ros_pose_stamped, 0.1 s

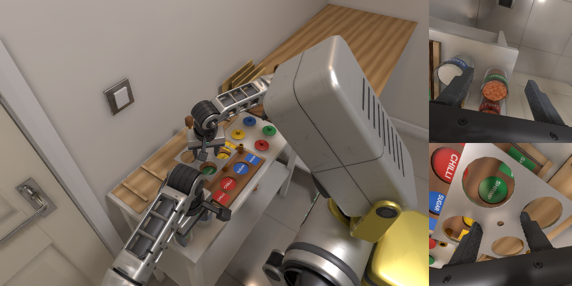R 478 -98 101, 16 -15 -98, 70 71 1, 55. L 338 135 115, 0 0 -100, -1 100 0, 76. Base. Camera 92 358 777, 42 -55 -72, -80 -59 -2
right_pose: {position: {x: 0.4780, y: -0.0978, z: 0.1008}, orientation: {x: 0.379, y: 0.919, z: -0.039, w: 0.101}}
right_gripper: {position: 0.0554}
left_pose: {position: {x: 0.3380, y: 0.1351, z: 0.1146}, orientation: {x: -0.005, y: 1.000, z: 0.000, w: 0.001}}
left_gripper: {position: 0.0759}
base: {forward: 0.0000, left: 0.0000, turn_left: 0.000}

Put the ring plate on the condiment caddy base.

right_pose: {position: {x: 0.4393, y: -0.1185, z: 0.1133}, orientation: {x: 0.380, y: 0.919, z: -0.041, w: 0.098}}
right_gripper: {position: 0.0452}
left_pose: {position: {x: 0.3379, y: 0.1351, z: 0.1147}, orientation: {x: -0.005, y: 1.000, z: 0.000, w: 0.001}}
base: {forward: -0.0001, left: 0.0000, turn_left: 0.000}
